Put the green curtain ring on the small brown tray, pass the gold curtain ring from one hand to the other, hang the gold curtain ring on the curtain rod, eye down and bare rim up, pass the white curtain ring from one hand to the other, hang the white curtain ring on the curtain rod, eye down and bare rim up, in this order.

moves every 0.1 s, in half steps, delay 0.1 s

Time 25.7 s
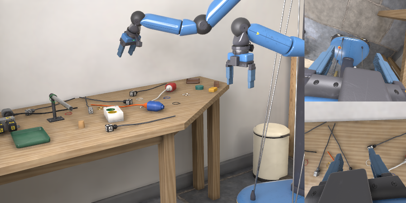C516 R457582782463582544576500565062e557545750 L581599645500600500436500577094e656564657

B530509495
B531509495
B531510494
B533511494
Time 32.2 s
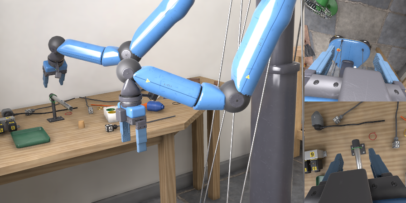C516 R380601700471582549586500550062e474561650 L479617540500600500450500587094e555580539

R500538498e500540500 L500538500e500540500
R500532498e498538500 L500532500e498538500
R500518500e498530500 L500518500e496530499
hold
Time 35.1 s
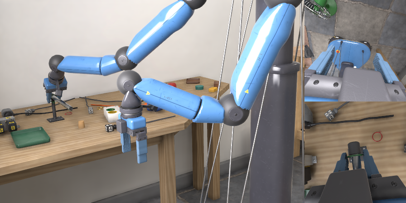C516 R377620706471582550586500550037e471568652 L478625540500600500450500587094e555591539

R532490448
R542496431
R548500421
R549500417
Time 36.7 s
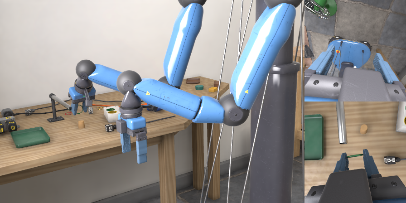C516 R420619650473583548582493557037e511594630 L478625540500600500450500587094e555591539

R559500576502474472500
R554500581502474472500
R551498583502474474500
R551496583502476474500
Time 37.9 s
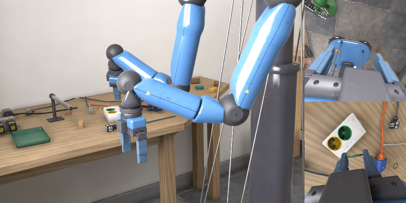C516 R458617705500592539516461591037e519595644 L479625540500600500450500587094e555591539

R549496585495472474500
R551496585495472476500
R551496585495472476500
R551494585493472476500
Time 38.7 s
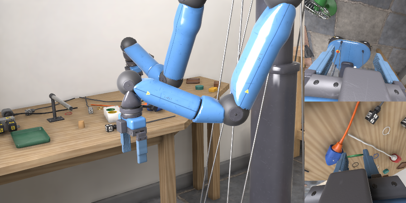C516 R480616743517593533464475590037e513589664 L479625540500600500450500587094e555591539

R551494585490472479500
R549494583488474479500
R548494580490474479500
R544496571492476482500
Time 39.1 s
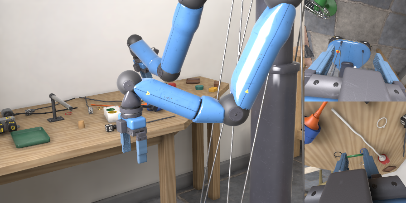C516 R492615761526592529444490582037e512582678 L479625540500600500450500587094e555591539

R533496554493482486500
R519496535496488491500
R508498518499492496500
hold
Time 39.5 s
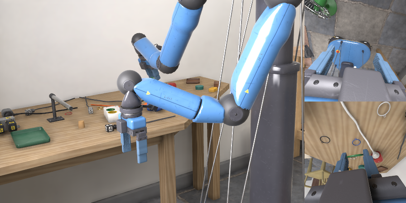C516 R498614772531591528433500575037e512577684 L479625540500600500450500587094e555591539

hold
hold
hold
hold
B498499499
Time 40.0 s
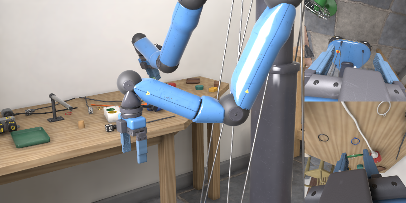C516 R498614772531591528433500574037e512577684 L479625540500600500450500587094e555591539

B493497496
B485493491
B476489486
B469486483
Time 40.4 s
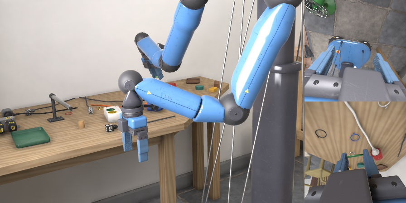C516 R506614779532591528435500576037e518578691 L481626548500600500452500588094e557591546

B463484480
R503500503 B459482477
B456481475
B455481474
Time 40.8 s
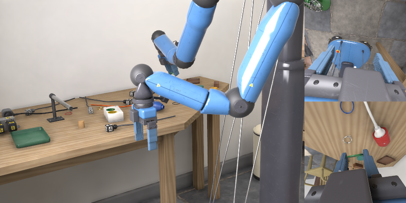C516 R531614800533591525440500580037e537578711 L490625571500600500458500591094e565591563

B456481474
B457482476
B461483478
B466485480
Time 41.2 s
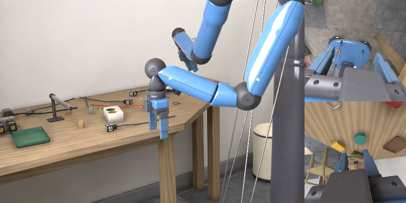C516 R556615817535591523445500584037e553577726 L500625592500600500464500593094e573591576

B472487484
B479491488
B488495493
B496497497
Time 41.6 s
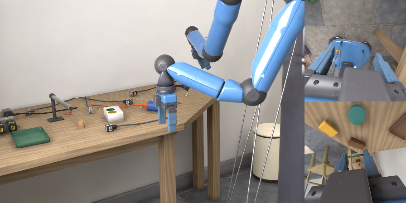C516 R574615828536591521449500586037e569577739 L507625606500600500469500595094e581591589

B500494500
B500486500
B500477500
B500469500
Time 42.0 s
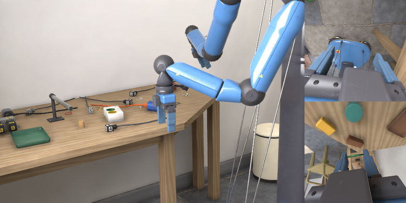C516 R572613832536591522449499586037e568578744 L505626610500600501469499595094e579591594

B500463500
B500458499
B500456500
B500455500
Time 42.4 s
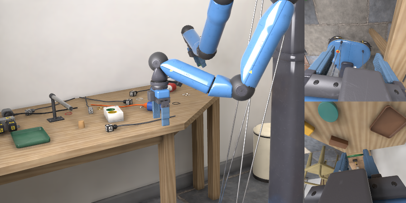C516 R568614848536591521450500586037e564578757 L500625626500600500469500595094e575591606

B500457500
B501460500
B501465500
B500471499
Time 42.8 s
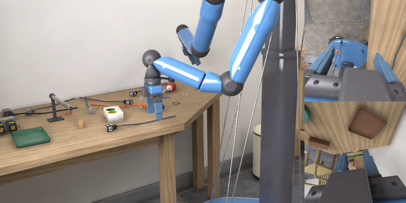C516 R561615868536591521450500586037e556577778 L494625645500600500469500595094e568591628

B500480500
B500489500
hold
hold
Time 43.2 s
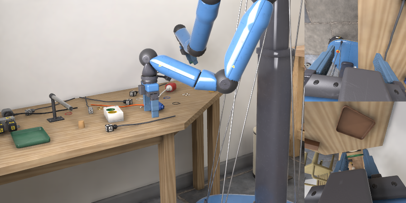C516 R559615873536591521450500586037e555577784 L492625651500600500469500595094e566591634

hold
hold
hold
R499518504
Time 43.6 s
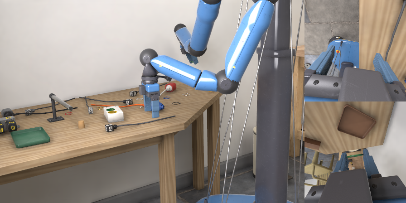C516 R560614873536591521450500586037e555578784 L492625650500600500469500595094e566591633

R499536504
R498556502
R497570503
R497570505
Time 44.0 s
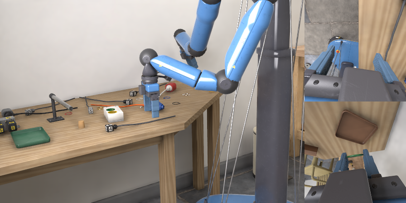C516 R559626873536591521450500586037e555578783 L492625650500600500469500595094e566591633

R497562505
R497546503
R500528502
R500512500
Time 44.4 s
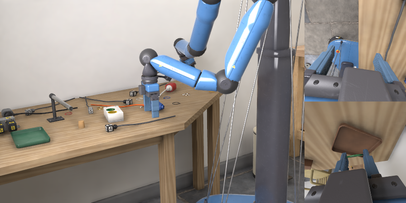C516 R559636874536591521450500586037e555577784 L492625650500600500469500595094e566591633

R500502500
hold
hold
R498508502
R497518503
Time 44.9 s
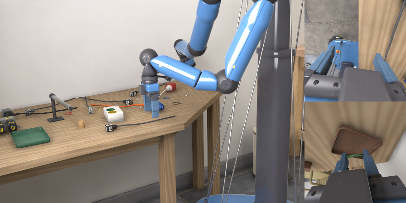C516 R559637874536591521450500586037e554577784 L492625650500600500469500595094e566591633

R497520503
R497518503500500500512
R498512500
hold
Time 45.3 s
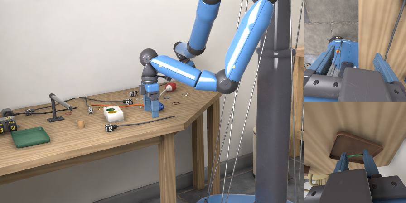C516 R558642875536591521450500586037e554576786 L492625650500600500469500595094e566591633

hold
R500498500
hold
hold
hold
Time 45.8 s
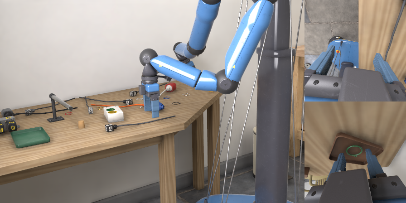C516 R558642875536591521450500586049e554576786 L492625650500600500469500595094e566591633

R500472500
R495444495500498500497
R475432474496492501500
R453432453489484502500
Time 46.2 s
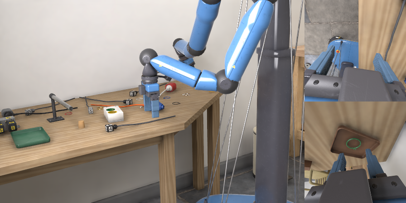C516 R555632873535591521447501585049e554578783 L492625650500600500469500595094e566591633

R436450437487480501500
R424472426489478502500
R419488421489478502500
R419496421489478502500
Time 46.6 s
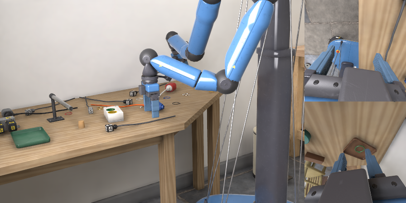C516 R540624858530593519434506575046e550584773 L492625650500600500469500595094e566591633

R419500421489478504500
R419502421487478503500
R419502421487478501500
R419502421489478502500
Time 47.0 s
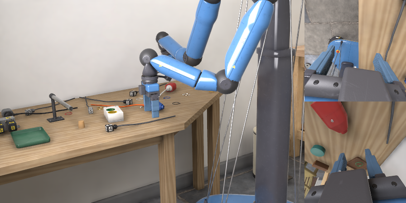C516 R522624841526595517422510562046e546587764 L492625650500600500469500595094e566591633

R419502421489478504500
R419500421491478504500
R419500421493478505500
R417500420492476507500
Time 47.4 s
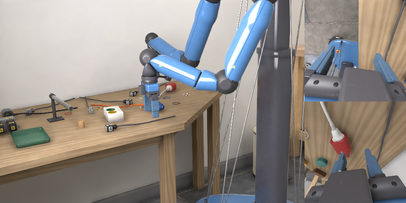C516 R504624823521597515413511548046e542589757 L492625650500600500469500595094e566591633

R417500422494476509500
R419500423494478509500
R419500423494478507500
R419500423494476507500
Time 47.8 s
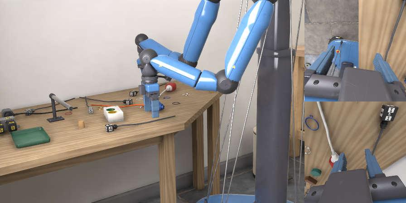C516 R486624806513598514405508531046e538590751 L492625650500600500469500595094e566591633

R419500421493476505500
R419500421491478502500
R421500421490480500500
R421500421490478500500
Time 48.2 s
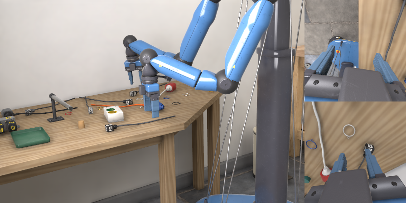C516 R468624789510599510401508514046e531588747 L492625650500600500469500595094e566591633

R421498421489478502500
R421498421491478504500
R421498423493478505500
R421500423493478505500
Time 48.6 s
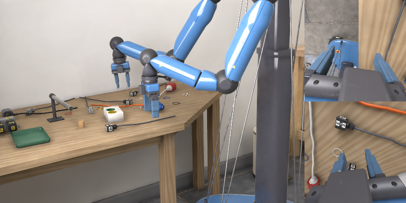C516 R450624771507600505400507496046e520583744 L492625650500600500469500595094e566591633

R421506423494478507500
R423514424494476507500
R428524429494476507500
R436534439494478507500
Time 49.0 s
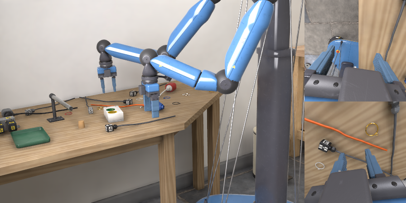C516 R433628755502600502402503478046e510577739 L492625650500600500469500595094e566591633

R453534455497484505500
R471526473497490503500
R488514489
hold
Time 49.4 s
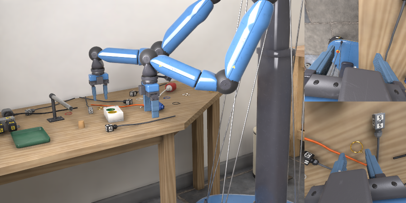C516 R426633748501600500405501470046e505573737 L492625650500600500469500595094e566591633

hold
hold
hold
R498522502500500500504
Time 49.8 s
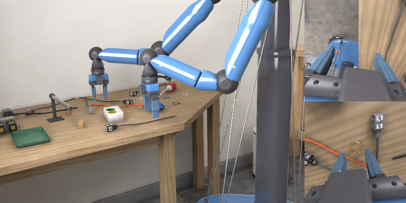C516 R426633748500600500405500470046e505573737 L492625650500600500469500595094e566591633

R495544503
R495548503
R496540501500502502500
R498528500
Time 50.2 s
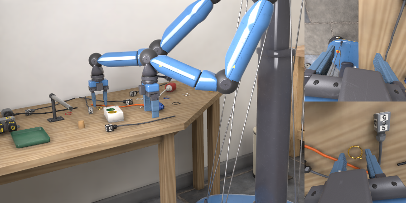C516 R425643748500600499404500471050e503571737 L492625650500600500469500595094e566591633

R500516500
R500506500
hold
hold
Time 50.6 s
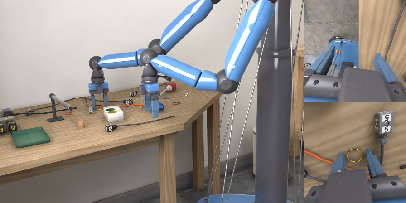C516 R425645748499600500404499471050e502570737 L492625650500600500469500595094e566591633

R502504500500500500483
hold
hold
hold
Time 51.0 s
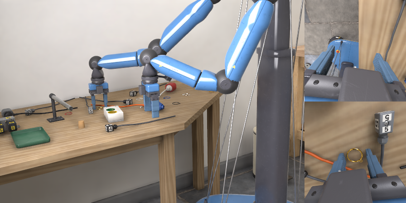C516 R425645748500600500404500471038e503570737 L492625650500600500469500595094e566591633

hold
hold
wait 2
R502482492498500502500 L489488506505504503460
R508460481494504501500 L475476511513510505460
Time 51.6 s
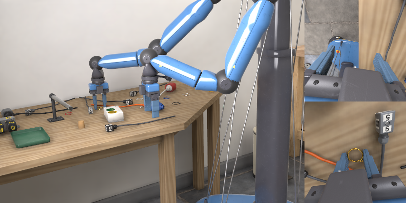C516 R425644748500600500404499471037e504571737 L492625650500600500470499595094e566590633

R526450457485512501500 L468466515519514506460
R540450429477518503500 L463460520521516505500
R547450416472520504500 L461456520523516505500
R548448414472520504500 L458454522524516503460
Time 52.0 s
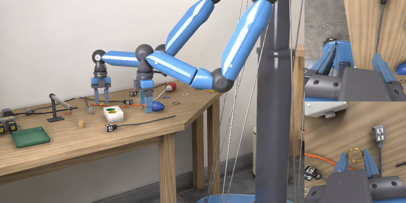C516 R431634737496599487402494481037e514581734 L484617654497599515480484597075e559587632

R550450415471520502500 L456454521524518503460
R548452414469520499500 L458452524524518503467
R546450414469520499500 L458452522524518501500
R548448414469520499500 L458452522525518499500
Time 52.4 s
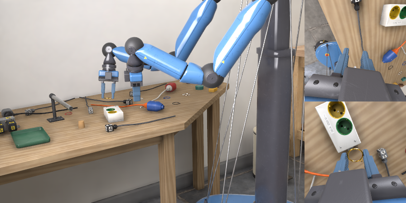C516 R441623718490594468401489499037e526588731 L475607659498594533494467594020e548581631

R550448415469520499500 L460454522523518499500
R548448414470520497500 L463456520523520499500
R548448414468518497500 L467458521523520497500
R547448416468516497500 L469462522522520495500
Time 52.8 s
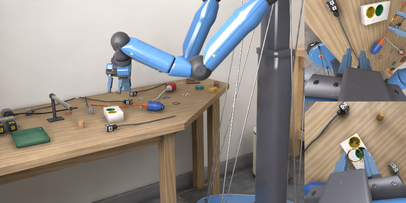C516 R452611700484585450402491516037e536592728 L466597664506587549507450586020e536571630

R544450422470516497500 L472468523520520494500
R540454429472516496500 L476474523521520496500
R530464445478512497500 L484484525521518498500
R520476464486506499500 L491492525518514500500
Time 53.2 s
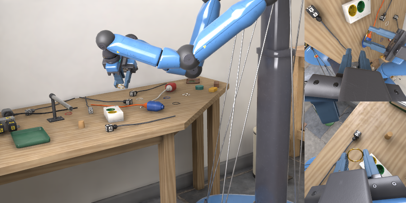C516 R461601683479574436404498529037e545595726 L460591669518577561517437575020e527561629

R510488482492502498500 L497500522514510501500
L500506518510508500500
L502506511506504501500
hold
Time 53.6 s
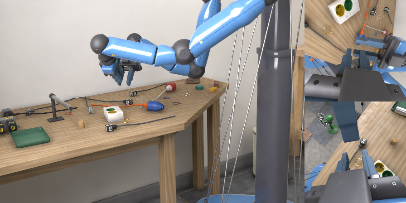C516 R462599680478571433405500531033e546595726 L460591674523571567522429567020e526559630

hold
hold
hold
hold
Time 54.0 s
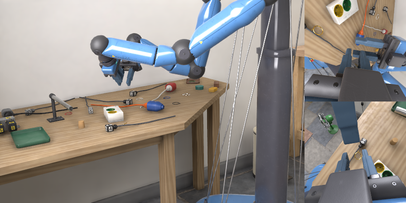C516 R462599680478571433405500531033e546595726 L460591674522571567523429567020e526559630

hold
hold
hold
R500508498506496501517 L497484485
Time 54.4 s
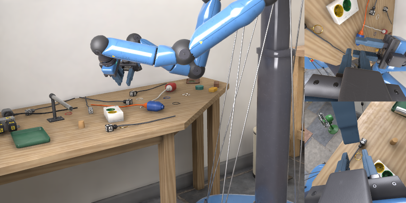C516 R462599680478571433405500531033e546595726 L460591674522571567523429567020e526559630

R499520496514490503500 L497472469500498502500
R497532493522486503500 L506476452501488506500
R498538491528482504500 L521488441500478508500
R498542491530480504500 L533496434500472510500
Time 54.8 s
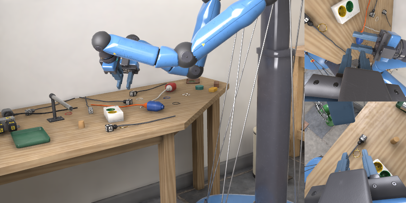C516 R462606679483580442402494520044e543594724 L461587664513572568520431569020e531565625

R498540491528480504500 L537498432497470512500
R498540491528482504500 L541502433497472512500
R497540493528480502500 L543502434498472510500
R497542495529480500500 L542504431498472508500
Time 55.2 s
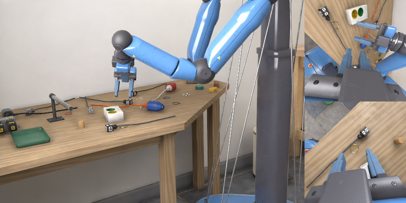C516 R461615677488590458401489503050e539593721 L470587649491573568510433574020e546579619

R497542493529480500500 L542504431496474507500
R498540491529478500500 L542504431496474507500
R497538493527476500500 L539504433499474506500
R497538493525478497500 L536502438499476506500
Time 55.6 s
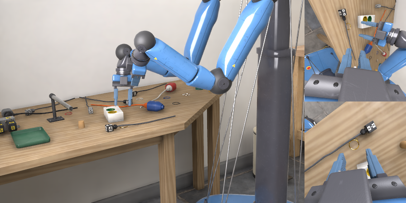C516 R460624675494597477402490484050e535591716 L479588634474573562498435576020e560587615

R497538493525478497500 L532502446496478507500
R495536495525478497500 L526502459497484505500
R497532495523480497500 L516502473499490504500
R497522495517486498500 L507500485500494502500
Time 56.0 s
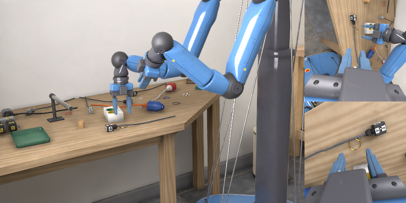C516 R460632674499600495406498467050e531588711 L485588624462573557491436576020e568591614

R498514498511492498500 L503500497
R498506500
R500502500502498500500
hold
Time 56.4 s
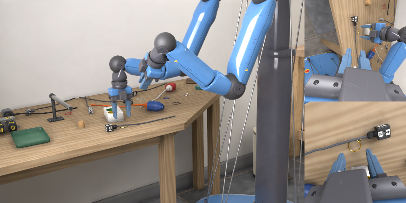C516 R459634674500600500407500463050e529587709 L485588624462573557490436576020e569591614

hold
R502520500500506500500
R502540500500510500500
R500544500
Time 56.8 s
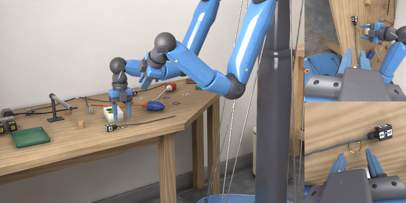C516 R459639674501600500406501466050e530587709 L485588624462573557490436576020e568591614

R500536500498504502500
R500526500
R500516500
R500506500
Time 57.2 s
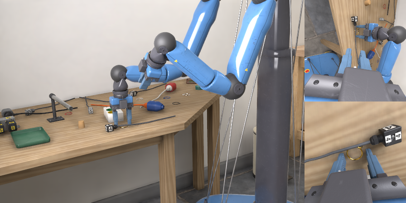C516 R459645674500600500405500468050e531588710 L485588624462573557490436576020e568591614

hold
R500504500500500500483
hold
hold
hold
